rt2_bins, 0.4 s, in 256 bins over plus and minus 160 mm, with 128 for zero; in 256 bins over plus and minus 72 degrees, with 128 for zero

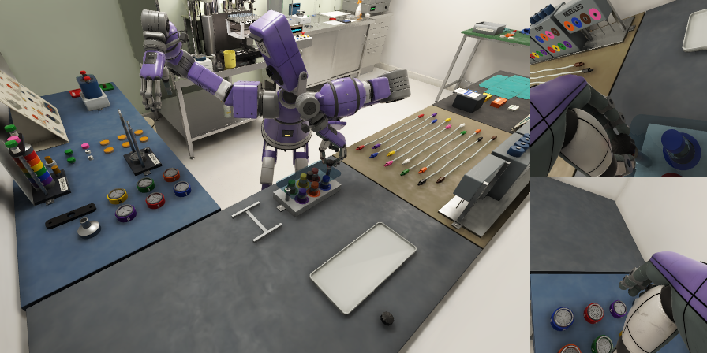R 402 -418 307, 0 0 -100, 100 0 0, 96, tips 15 -12 123, 21 106 124, 4 106 125, -13 107 122. L 419 144 105, -1 -1 -100, -11 -99 1, 20, tips 16 -29 124, 24 -65 125, 6 -65 125, -10 -42 56. Base. Camera 1198 -40 672, -77 -4 -64, -7 100 1

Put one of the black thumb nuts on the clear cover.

0 128 128 128 128 128 128 0 128 128 128 128 128 128 128 128 128 128 128 128 128 128 127 128 128 91 241 128 128 128 128 128 128 128 128 128 128 128 128 128 128 128
